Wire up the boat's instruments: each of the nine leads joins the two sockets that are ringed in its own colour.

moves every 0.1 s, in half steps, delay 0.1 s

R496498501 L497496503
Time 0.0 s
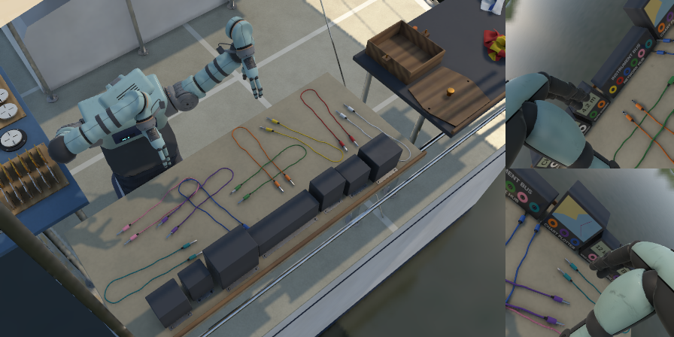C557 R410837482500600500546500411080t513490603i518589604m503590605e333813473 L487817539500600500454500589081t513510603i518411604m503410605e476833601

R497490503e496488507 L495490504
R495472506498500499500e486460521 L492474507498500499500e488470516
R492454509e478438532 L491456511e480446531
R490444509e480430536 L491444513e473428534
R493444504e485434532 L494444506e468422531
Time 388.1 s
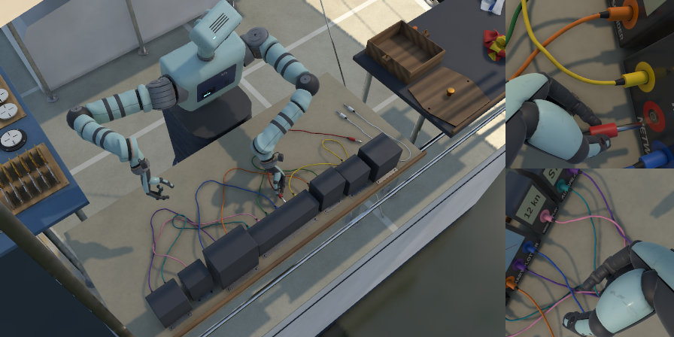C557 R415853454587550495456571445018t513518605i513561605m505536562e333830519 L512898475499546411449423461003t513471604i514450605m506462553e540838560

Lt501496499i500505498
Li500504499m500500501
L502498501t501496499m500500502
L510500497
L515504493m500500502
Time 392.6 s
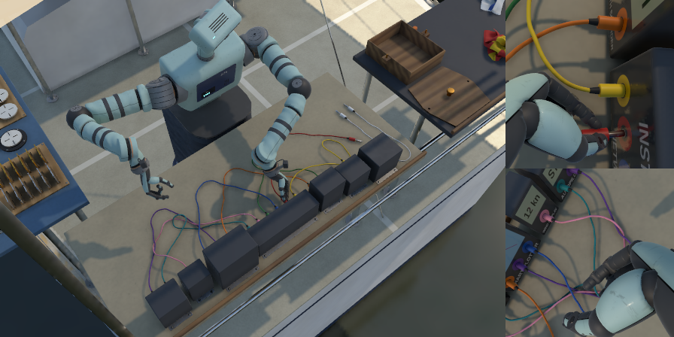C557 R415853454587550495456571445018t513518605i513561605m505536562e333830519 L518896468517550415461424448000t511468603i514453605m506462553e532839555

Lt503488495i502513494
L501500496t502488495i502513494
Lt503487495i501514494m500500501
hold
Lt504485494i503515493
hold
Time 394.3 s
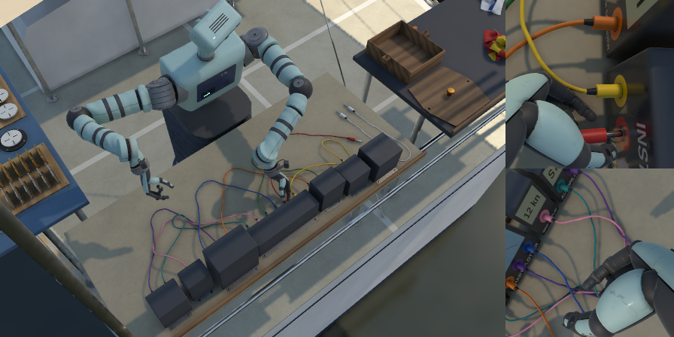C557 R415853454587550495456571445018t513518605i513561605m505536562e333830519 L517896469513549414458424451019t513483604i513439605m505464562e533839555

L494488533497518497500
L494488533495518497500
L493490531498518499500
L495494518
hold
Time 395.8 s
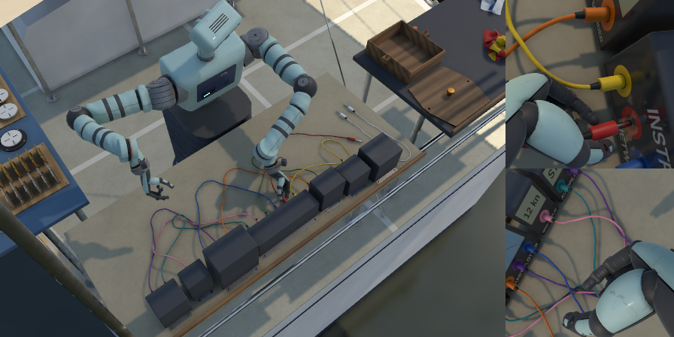C557 R415853454587550495456571445018t513518605i513561605m505536562e333830519 L515898470502544410447424462010t513477604i513445605m505464562e538840558

Lt500497500i500503500m500499500
Lt500497500i500503500m500500501
Lt500498501i500502501m500500501
Lt500498501i500503501
Lt499496500i500504500
Lt500498499i500502499
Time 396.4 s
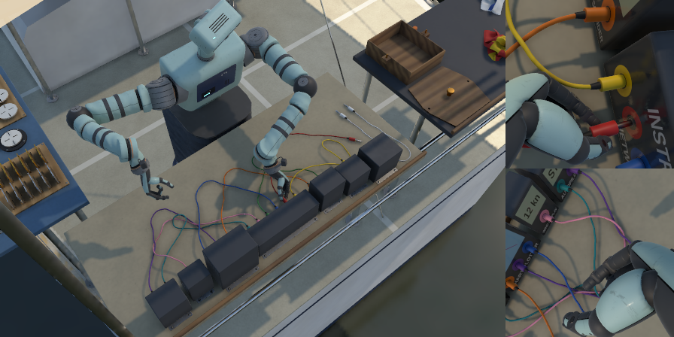C557 R415853454587550495456571445018t513518605i513561605m505536562e333830519 L515898470502543410447424462005t513474605i513449606m505463562e538840558

Lt500494498i501506498m500500499
Lt501491497i502510497m500500497
Lt501490497i502510496
Lt501489497i502511496m500500497
Lm500500497
hold
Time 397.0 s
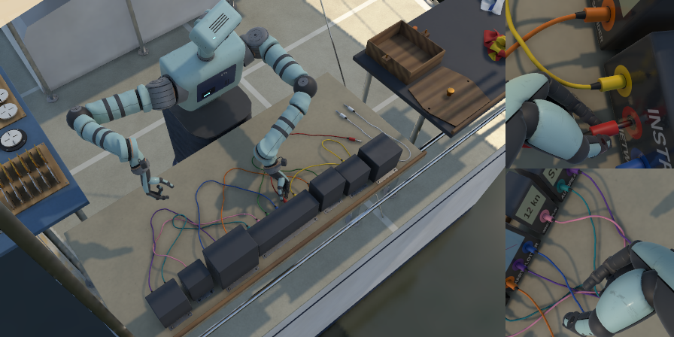C557 R415853454587550495456571445018t513518605i513561605m505536562e333830519 L515898470502543410447424462003t513472604i514451605m505463559e538840558

Lm500500497
L501496502t501486495i501514495
L502496499t502478491i503521490m500500497
L505496494501498502500t503475489i505525488
L508496491t504475489m500500498
L511496488m500499498
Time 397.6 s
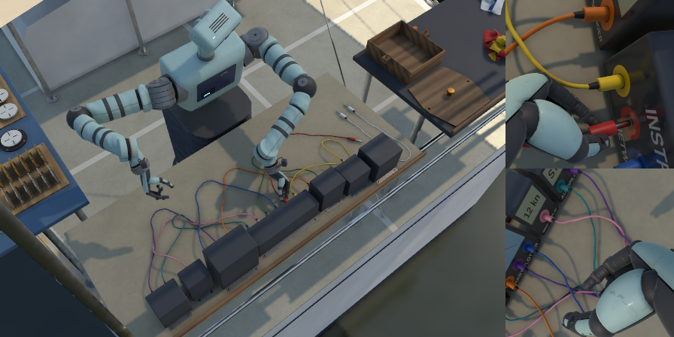C557 R415853454587550495456571445018t513518605i513561605m505536562e333830519 L516898469502544410448424462001t512471604i513451605m505463555e537840558

hold
L505496496
hold
hold
Lt503482493i503518492
Lt501495498i501506498
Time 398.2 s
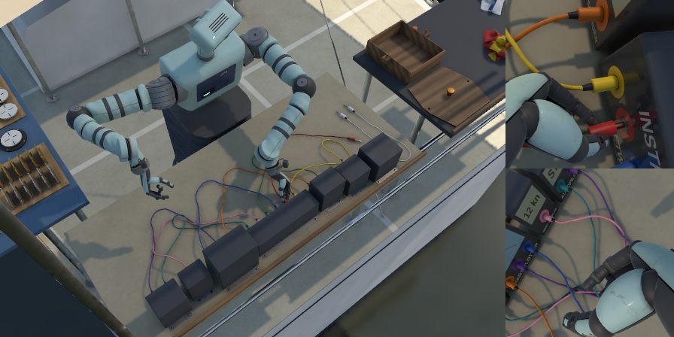C557 R415853454587550495456571445018t513518605i513561605m505536562e333830519 L517898468502544410448424461002t512471604i513451605m505462553e537840558

Lt500501500i499500500
Lt500501500i496499500
Lt501501500i499498500
Lt501502500i499498500
Lt501504500i499496500
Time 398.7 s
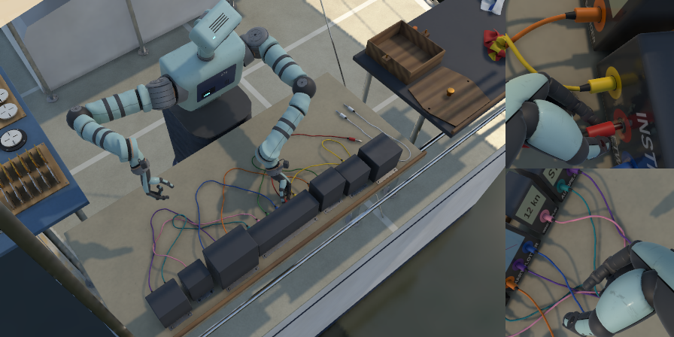C557 R415853454587550495456571445018t513518605i513561605m505536562e333830519 L517898467502544410448424461005t512473604i514449606m505462553e537840558

Lt500503500i498496499
Lt500502500i498496499m500500501
Lm500500503
L500498506i499497500m500501506
L494498514500502500500m500502505
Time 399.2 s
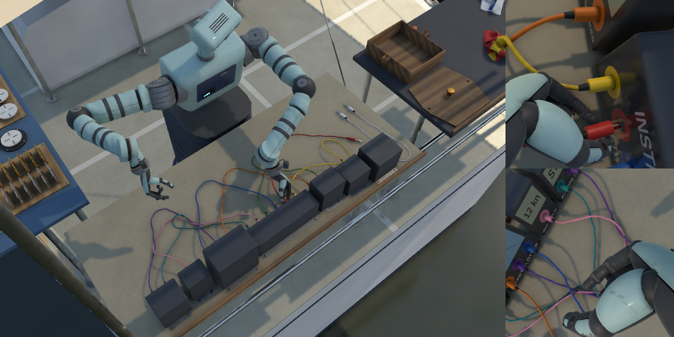C557 R415853454587550495456571445018t513518605i513561605m505536562e333830519 L517898467502544410448424461010t512476604i513445605m505462554e537840558

L487498521502502501500m500501505
L484496524503502503500m500500504
L486496521502504501500i500501500m500499503
L491496513i500502500m500500502
Lm500500501
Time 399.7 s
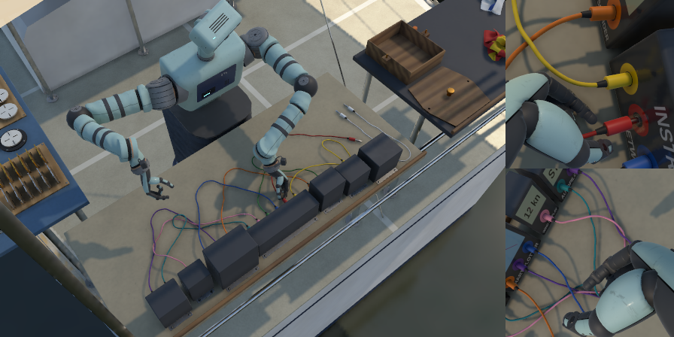C557 R415853454587550495456571445018t513518605i513561605m505536562e333830519 L514898472500546411448424461011t512477604i512442605m505464561e538839559

hold
Lt500498500i500502500
L499498504t501496500i501504500
hold
Lt500497500i500504500
Lt500497500i500503500
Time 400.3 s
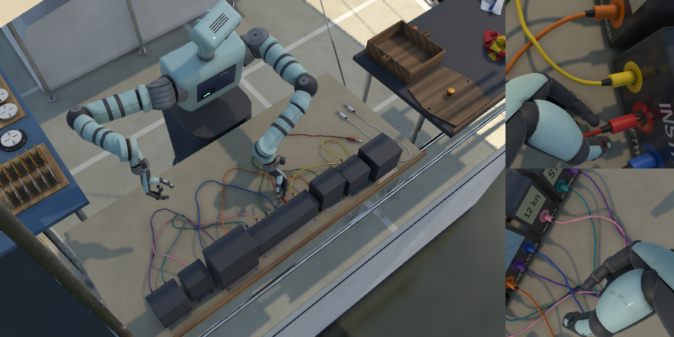C557 R415853454587550495456571445018t513518605i513561605m505536562e333830519 L513898472499546411448424461005t513473604i513447605m506464562e539839559

Lt500497500i500504500
Lt500497500i500504500
Lt500497500i500504500
Lt500497500i501504500
Lt500497500i501504500
Lt500496500i501504500
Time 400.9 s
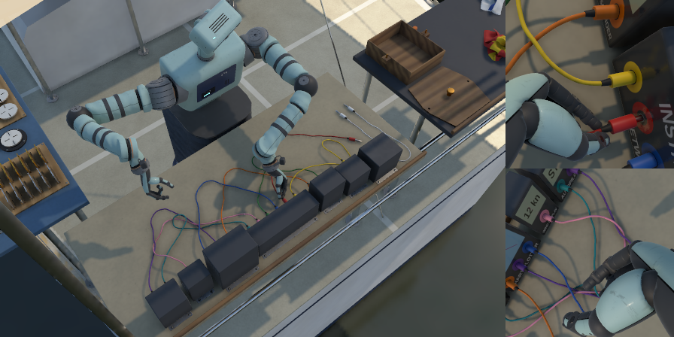C557 R415853454587550495456571445018t513518605i513561605m505536562e333830519 L513898472499546411448424461000t513469604i513453605m506464562e539839559

Lt500498499i500503499
L501496502t501493498i501507497m500500498
Lt501494498i501507498m500500497
hold
Lt500495499m500500497
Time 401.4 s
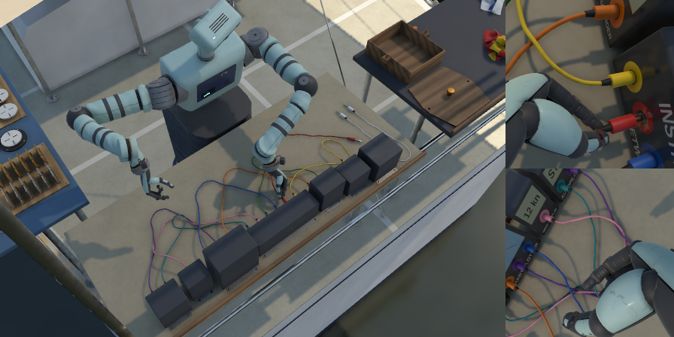C557 R415853454587550495456571445018t513518605i513561605m505536562e333830519 L513898472499546411448424461000t513468604i514454606m506464560e539839559

hold
Lt501494498m500500498
Lt500493498i501507497m500500498
L505498496i501508497
L510498491m500499498
L513496488t501492498
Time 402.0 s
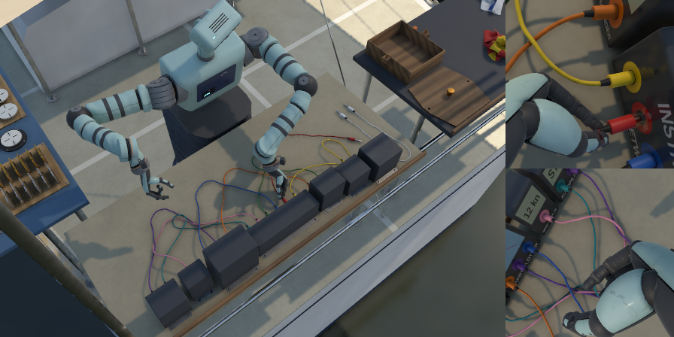C557 R415853454587550495456571445018t513518605i513561605m505536562e333830519 L514898472499546411448424461000t512468604i514454606m506464556e538839559

L514496483i502510497m500499498
L514498483t503490497i502511496
L516496483498500501500t504490497i502512496m500500498
L518496482t503489496
L518496482i502512495
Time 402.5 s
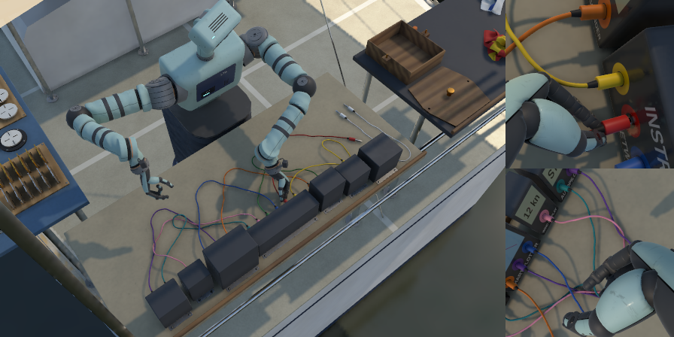C557 R415853454587550495456571445018t513518605i513561605m505536562e333830518 L516898469499546411448424461000t510466604i514455606m506462554e538840558

Li502513495
L510494493t504490497i502512496
L504496501t503497499i501505498m500500502
L500496506t503509500i500493499m500501506
L498494507t502515500i499485499m500500507
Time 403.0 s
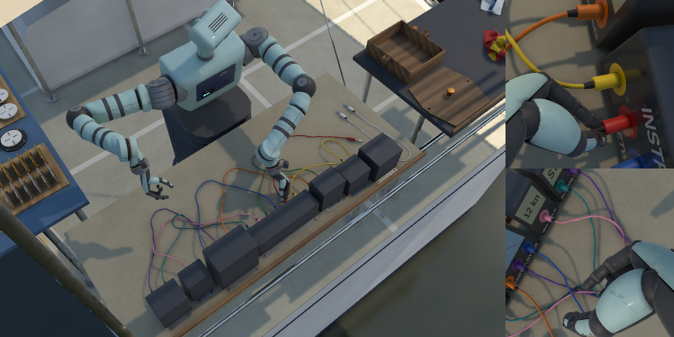C557 R415853454587550495456571445018t513518605i513561605m505536562e333830518 L516898468499546411448424461000t511467604i514455606m506463554e537841558

L498494507t502515500i499484500m500500506
L496494507
Lt500504500i499494500
L498496507i500497500m500500501
L497496511i500499500m500500501
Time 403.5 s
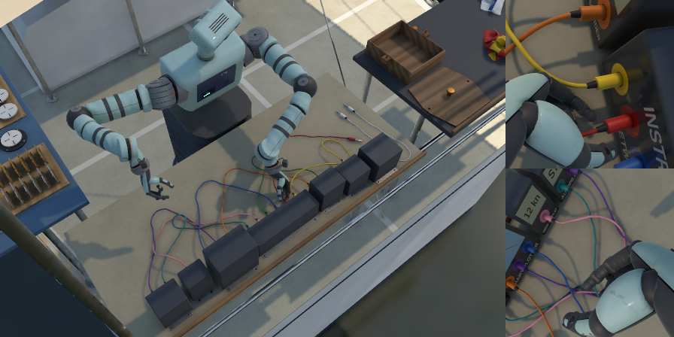C557 R415853454587550495456571445018t513518605i513561605m505536562e333830519 L515898469499546411448424461019t513482604i512438605m506463561e538840558

L496490522i500501500
L495478533i500502500
L492460542
L488446550
L486436548
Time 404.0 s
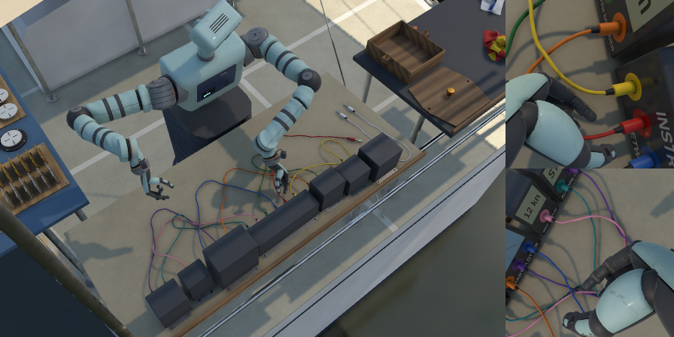C557 R415853454587550495456571445018t513518605i513561605m505536562e333830519 L514892477499546411448424462018t513482604i513439605m506463562e542835561

L486436542
L491460526
hold
hold
hold
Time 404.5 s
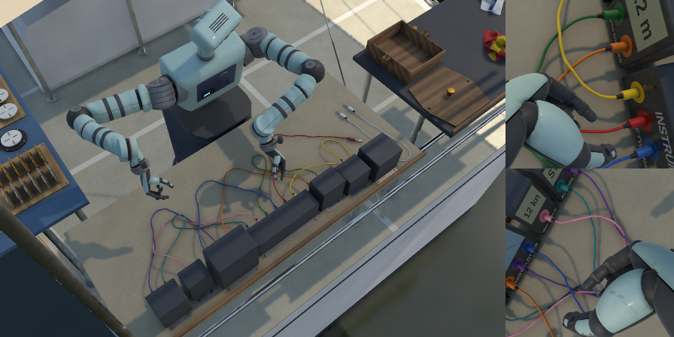C557 R415853454587550495456571445018t513518605i513561605m505536562e333830519 L511882484499546411448424461018t513482604i513439605m506463562e545827565

L528492531508492491500
L556488560515484481500
L566490572516482478500
L567494574517482480500
L568496573518484482500
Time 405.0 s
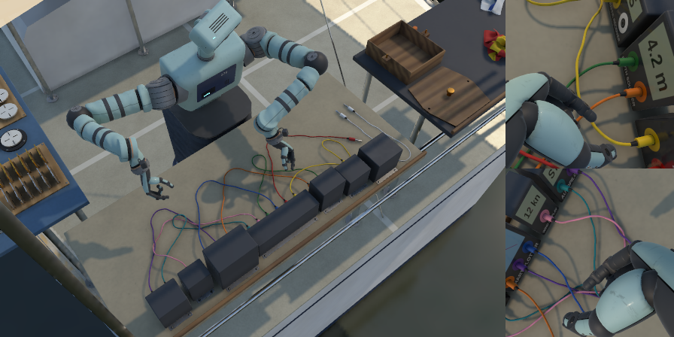C557 R415853454587550495456571445018t513518605i513561605m505536562e333830519 L523881496514553417444435449018t513482604i513439605m506463562e547820569

L568498573518484484500
L569502575518484484500
L569504575518484484500
L568506573519484486500
L568506571519486486500
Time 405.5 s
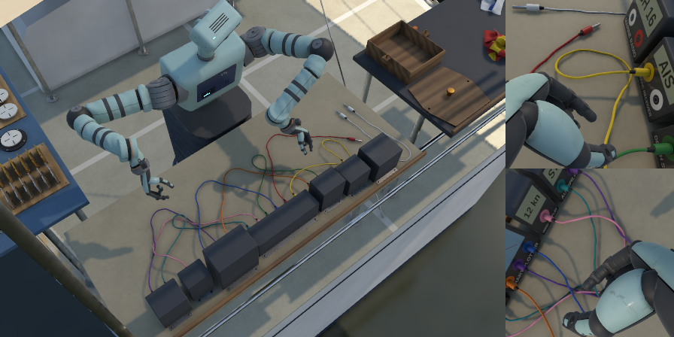C557 R415853454587550495456571445018t513518605i513561605m505536562e333830519 L542883516534562429444453432018t513482604i513439605m506463562e553813579

L568510571519486486500
L570514571519484488500
L571516568521482487500
L571520566521484487500
L571526562523484487500
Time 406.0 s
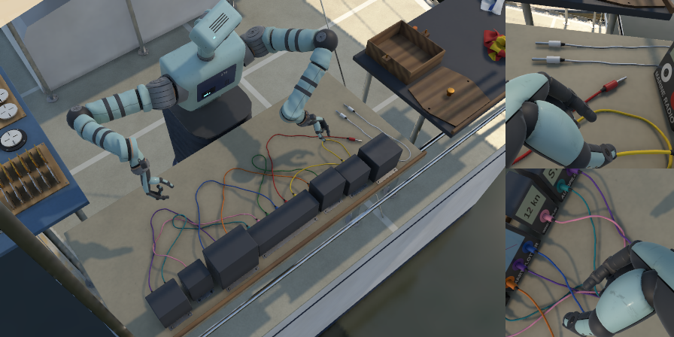C557 R415853454587550495456571445018t513518605i513561605m505536562e333830519 L562887535550568447450474418018t513482604i513439605m506463562e557811588

L571532555525482486500
L568540544527480485500
L560542532526480488500
L535526519517488493500
L511508507
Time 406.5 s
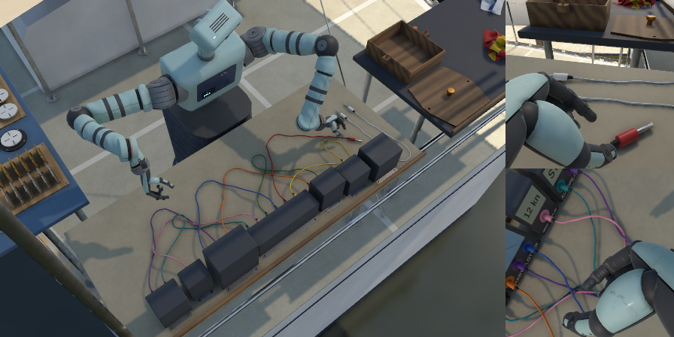C557 R415853454587550495456571445018t513518605i513561605m505536562e333830519 L580897547565571473463499407018t513482604i513439605m506463562e558816587

hold
hold
hold
hold
hold
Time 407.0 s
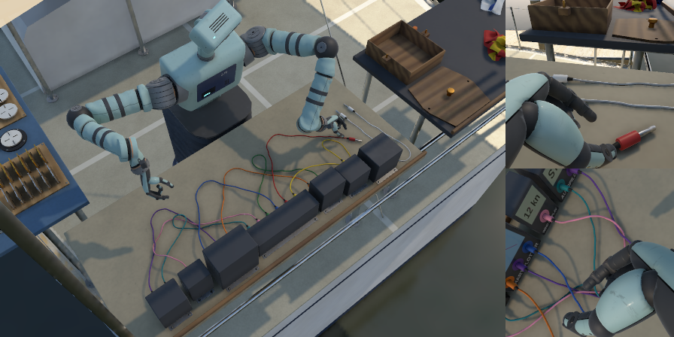C557 R415853454587550495456571445018t513518605i513561605m505536562e333830519 L581898547566571474463500407018t513482604i513439605m506463562e558817585

L500500500
hold
hold
hold
L515510495501492502500t500496500i500505500
L528524487501484502500
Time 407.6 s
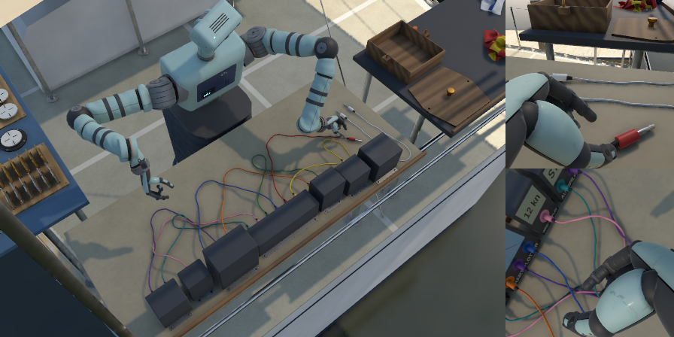C557 R415853454587550495456571445018t513518605i513561605m505536562e333830519 L581898547566571474463500407018t513482604i513439605m506463562e558818585

L528526487501486502500t500496500i500505500
L523520493499492502500t500496500i500503500
L518514497t500498500i500503500
L515512500t500494499i501507498m500500499
L508506500500500500500t500501500i500501500m500500501
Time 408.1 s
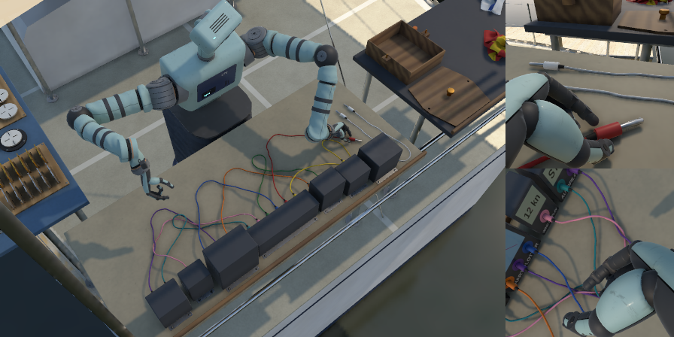C557 R415853454587550495456571445018t513518605i513561605m505536562e333830519 L587905544566572481473500404010t513477604i513445605m506463562e558825582

Lt500497499i500504499m499500500
Lt500494499i501506499m500500498
Lt500496499i501504499
Lt499498500i500502500m500500497
Lm500500497
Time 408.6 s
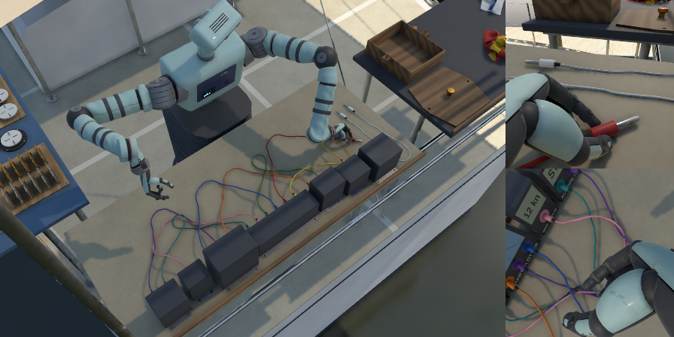C557 R415853454587550495456571445018t513518605i513561605m505536562e333830519 L588905544566572481473500404004t514473604i514450605m505463560e558826581

Lt499498500
Lt500496499i501504499m500500497
Lt500495499
Lt500494498i501505498m500500498
L501496504t499497499i500502499m500500498
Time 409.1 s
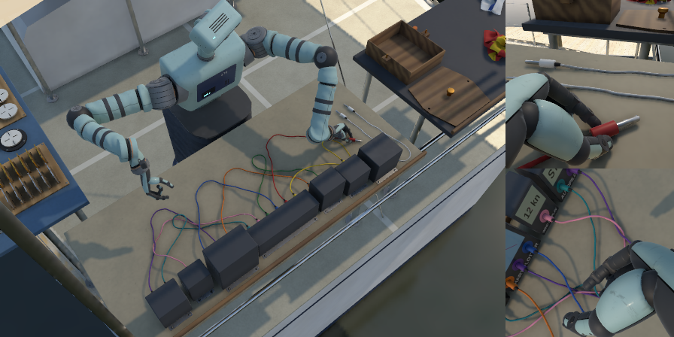C557 R415853454587550495456571445018t513518605i513561605m505536562e333830519 L588905544566572481473500404004t514473604i514450605m505463556e558826581

L501482504m500500499
L501462502498500501500
L499442502485506505500i500503499m500500501
L495434506473510508500
L496450507467512510500e525474576
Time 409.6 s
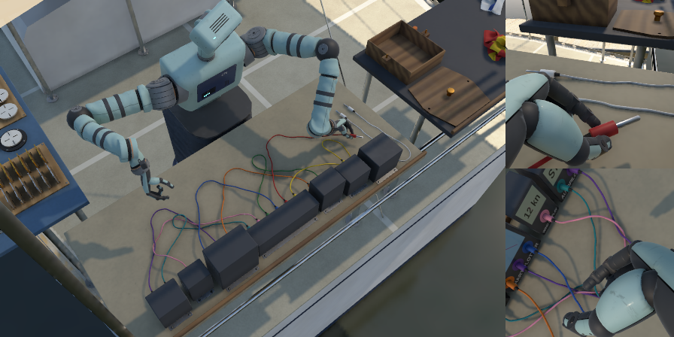C557 R415853454587550495456571445018t513518605i513561605m505536562e333830519 L588896544564572474470492405004t513473604i513450605m506463555e559820586

L498474507466512511500t501497499e528498577
L496486507466512512500e523502575
L494490508469512514500e517502570
L492490507469512514500e515508571
L490492507467512514500
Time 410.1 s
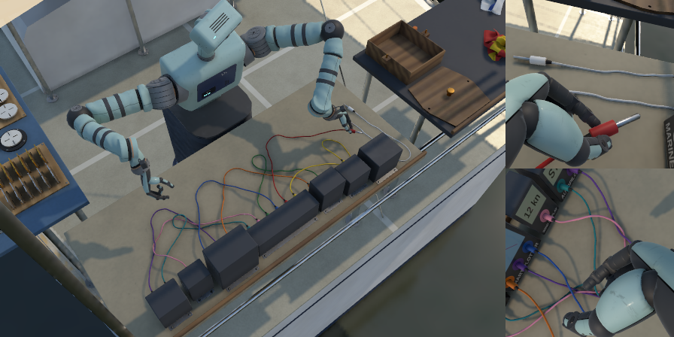C557 R415853454587550495456571445018t513518605i513561605m505536562e333830519 L586890544551566445462460416004t513473604i513450605m506463556e565816607

L490494507467512516500
L492496507469514516500
L492496507470514518500t501496499i501505499
L491498505470514518500i500504499m500500499
L488502502477518515500i501505499
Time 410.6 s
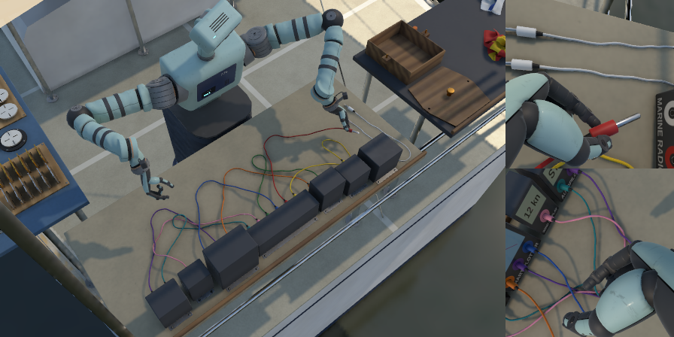C557 R415853454587550495456571445018t513518605i513561605m505536562e333830519 L583889544534553422462432438004t514473604i513450605m506463556e567820626

L489506497485524511500t500494499i501506498
L494514487491532505500t500496500i501504499m500500499
L501524475496536501500t500494499i501505498
L514530462498532501500t500495499i500504499
L526532454499528498500t500494498i500505498
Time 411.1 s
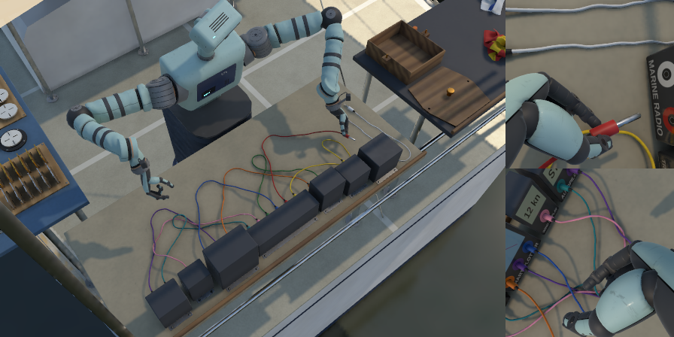C557 R415853454587550495456571445018t513518605i513561605m505536562e333830519 L581894540508546411453423456004t513473604i514450605m506463554e567823633

L529520458499516498500t501493498i501506498e509510455
L524504468t501493498i501508498m500499499e505500463
L514496483t501492497i501509497
L503496497500500500500t501493498i501507498
Lt500497499i500504499
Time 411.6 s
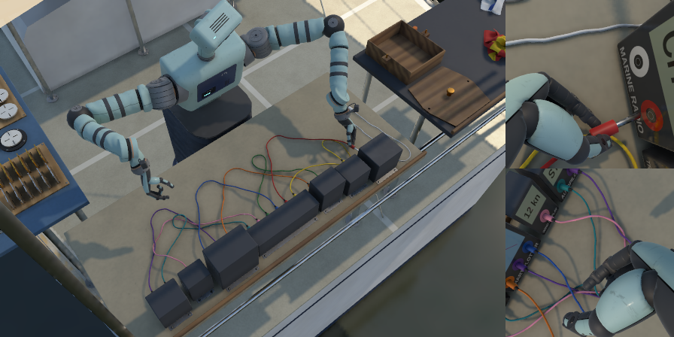C557 R415853454587550495456571445018t513518605i513561605m505536562e333830519 L586898531499545411449423461003t514472604i513451605m506462553e568825625

Lt500498499i500502499m500501501
Lm500501502
Lt500496499i500504499
Lm500500502
L499498498
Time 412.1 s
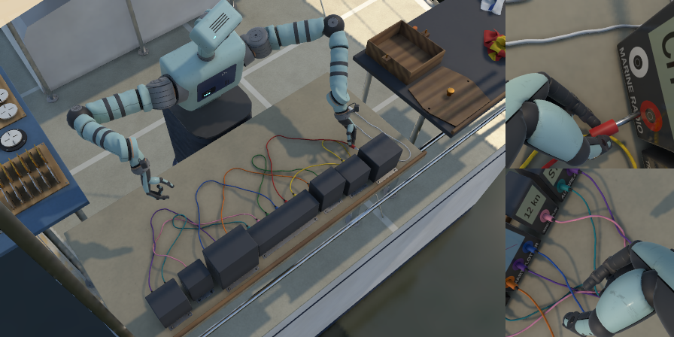C557 R415853454587550495456571445018t513518605i513561605m505536562e333830519 L586898531499545411449423461004t513473604i513450605m506463555e568825625

L498500494
L498502492
L499504490
L501502489
L504498493
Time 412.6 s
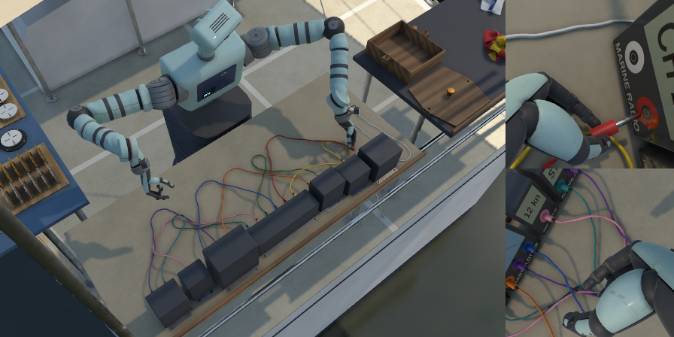C557 R415853454587550495456571445018t513518605i513561605m505536562e333830519 L586899528499545411449423461004t513473604i513450605m506463556e569826622

L504496493
L506496492
L506498494
hold
hold
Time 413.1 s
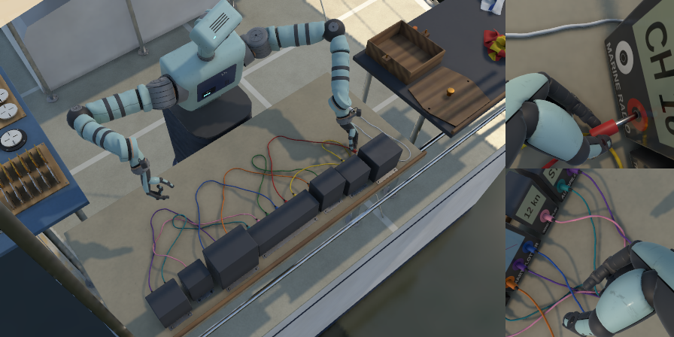C557 R415853454587550495456571445018t513518605i513561605m505536562e333830519 L588899526499545411449423461004t513473604i513450605m506463556e569826620

hold
hold
hold
L499496502
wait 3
L503494503505510503500t501493498i501508497
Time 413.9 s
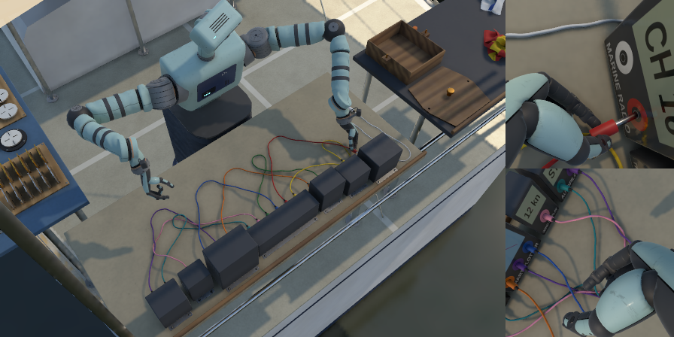C557 R415853454587550495456571445018t513518605i513561605m505536562e333830519 L588899526499545411449423461004t513473604i513450605m506463556e569826620

L508492506508518506500t501490497i502511496m500500499
L512490505508520506500i502511496m500500498
L511490503508520506500
L511492496506514505500t501490497m500500498
L512494492502508501500
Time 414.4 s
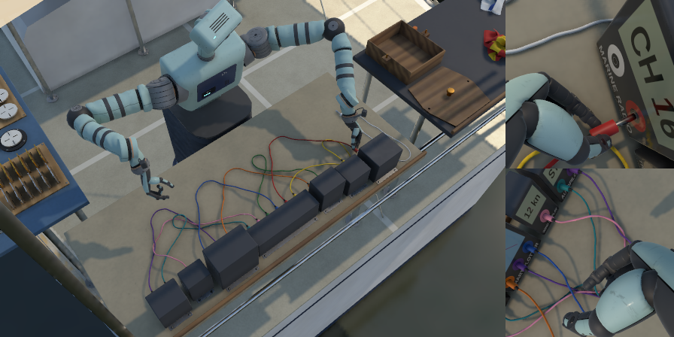C557 R415853454587550495456571445018t513518605i513561605m505536562e333830519 L590898527484551415447423464003t514472604i513451605m506463554e568825620

L509496489t501488497i502512496
L509496487
Lt502486495i502514494
Lt503484494i503517493
L501496498t504481493i504520491
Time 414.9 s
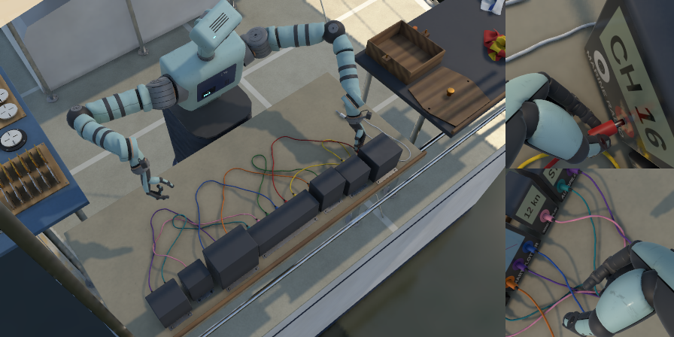C557 R415853454587550495456571445018t513518605i513561605m505536562e333830519 L592897524481552417446423465002t513472604i513451605m506463553e569826617

Lt503479491i504522489
L501498498498500501500t503483493i503517492
Lt501494498i501506498
Lt500501500i500499500
L499496498t500501500i500499500
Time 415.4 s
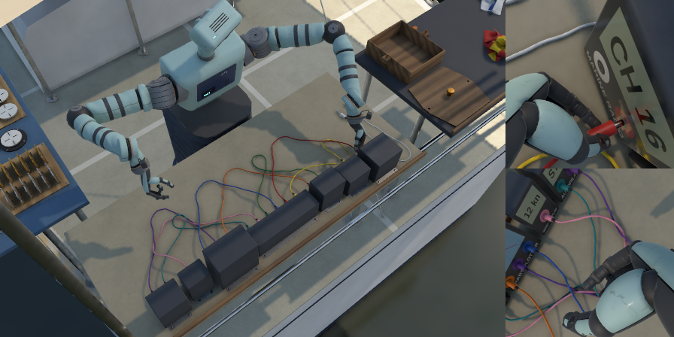C557 R415853454587550495456571445018t513518605i513561605m505536562e333830519 L592897524481551416447423465002t512472604i513451605m506463553e569826617

Lt501502500i500498500
Lt501502500i500498500
Lt501503500i500498500
Lt500501500
L497496505500498500500t500501500i500499500
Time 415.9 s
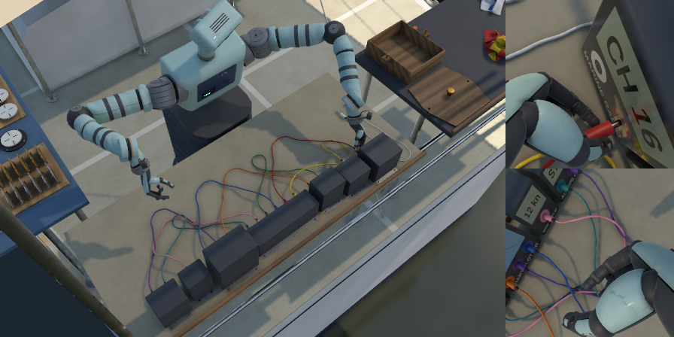C557 R415853454587550495456571445018t513518605i513561605m505536562e333830519 L592897524481551416446423465008t513475604i513447605m506463553e569826617

L491498511497490497500i500498500m500501504
L481500520492480494500t500501500m500500505
L476500524489478493500m500500505
L477500522490480495500
L485500513493486498500
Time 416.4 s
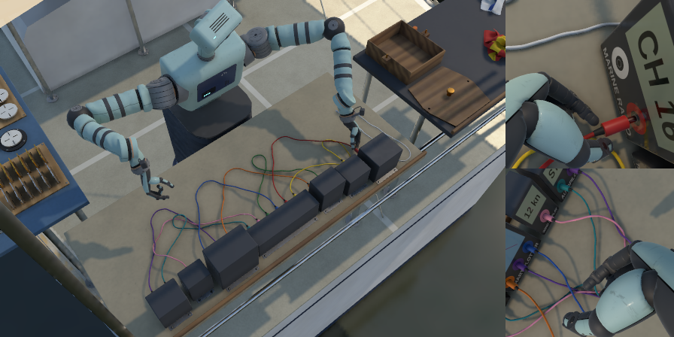C557 R415853454587550495456571445018t513518605i513561605m505536562e333830519 L589898528495547412448423463009t513476604i513445605m506463558e568825621

Lm499500502
L501498502
Lt500499500i500501500m500500503
L499496502t500497500i500504500
Lm500500502
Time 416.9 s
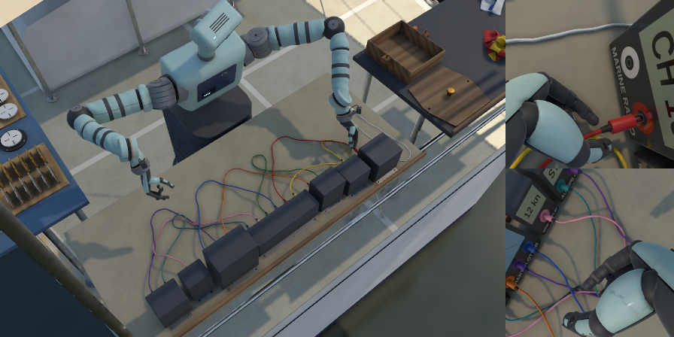C557 R415853454587550495456571445018t513518605i513561605m505536562e333830519 L588898528499545411449423462009t513476604i513445605m505463561e568825622

Li500504500
Lt500498500i500504500
Lt500498500i500504500
Li501504500
Lt500498500i501504500
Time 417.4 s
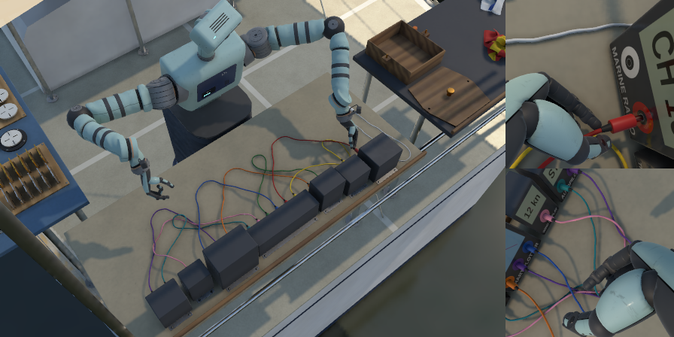C557 R415853454587550495456571445018t513518605i513561605m505536562e333830519 L588898528499545411449423462002t513472604i513451605m505463562e568825622

Lt500497501i501505500
Li500505500
Lt500497501i499500500
Lt500495500i500499499
Lt500494499i500499499
